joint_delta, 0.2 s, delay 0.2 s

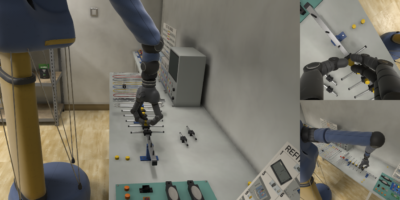R joints 54 116 -106 114 -40 -4 -21, 156 -801 136, -1 0 -100, -26 97 0, 4, tips 0 -16 158, 15 10 160, -15 13 160. Torso joints 905. Base. Camera -587 -1599 676, 64 68 -37, 74 -67 6

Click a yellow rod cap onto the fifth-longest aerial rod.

R499480493490510493504496t500504498i500498499m500496498
